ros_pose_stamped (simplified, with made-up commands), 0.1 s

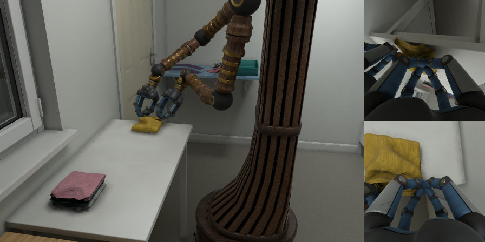R 641 -64 847, 28 47 -83, 67 -72 -18, 6, tips 0 -14 175, 8 -2 172, 0 11 173, -11 1 173. L 516 -55 849, 47 44 -77, -63 -44 -64, 4, tips 0 13 176, 8 2 173, 1 -10 174, -12 -2 175. Base. Camera 82 1592 1521, 17 -91 -38, -98 -18 -1
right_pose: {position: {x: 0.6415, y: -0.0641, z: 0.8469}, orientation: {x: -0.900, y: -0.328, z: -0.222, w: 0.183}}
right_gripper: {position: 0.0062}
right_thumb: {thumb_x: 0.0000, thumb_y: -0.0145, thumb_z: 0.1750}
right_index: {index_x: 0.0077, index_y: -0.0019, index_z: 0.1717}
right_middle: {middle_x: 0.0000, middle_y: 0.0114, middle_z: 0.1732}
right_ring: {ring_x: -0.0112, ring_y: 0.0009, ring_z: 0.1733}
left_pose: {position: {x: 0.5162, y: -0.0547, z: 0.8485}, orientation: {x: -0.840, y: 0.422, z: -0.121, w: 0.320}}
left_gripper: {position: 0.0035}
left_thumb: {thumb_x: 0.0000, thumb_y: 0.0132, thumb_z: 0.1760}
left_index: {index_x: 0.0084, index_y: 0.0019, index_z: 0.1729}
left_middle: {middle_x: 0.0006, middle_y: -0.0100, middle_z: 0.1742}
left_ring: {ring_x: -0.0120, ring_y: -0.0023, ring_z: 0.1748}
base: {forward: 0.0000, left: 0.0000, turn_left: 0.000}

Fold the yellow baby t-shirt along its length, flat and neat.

right_pose: {position: {x: 0.6406, y: -0.0675, z: 0.8409}, orientation: {x: -0.900, y: -0.328, z: -0.222, w: 0.182}}
right_gripper: {position: 0.0000}
right_thumb: {thumb_x: 0.0000, thumb_y: -0.0075, thumb_z: 0.1709}
right_index: {index_x: 0.0021, index_y: 0.0001, index_z: 0.1683}
right_middle: {middle_x: -0.0001, middle_y: 0.0025, middle_z: 0.1680}
right_ring: {ring_x: -0.0025, ring_y: -0.0001, ring_z: 0.1680}
left_pose: {position: {x: 0.5170, y: -0.0588, z: 0.8430}, orientation: {x: -0.840, y: 0.422, z: -0.121, w: 0.319}}
left_gripper: {position: 0.0000}
left_thumb: {thumb_x: 0.0000, thumb_y: 0.0044, thumb_z: 0.1708}
left_index: {index_x: -0.0003, index_y: 0.0001, index_z: 0.1676}
left_middle: {middle_x: -0.0004, middle_y: 0.0006, middle_z: 0.1681}
left_ring: {ring_x: 0.0000, ring_y: -0.0002, ring_z: 0.1680}
base: {forward: 0.0000, left: -0.0002, turn_left: 0.000}
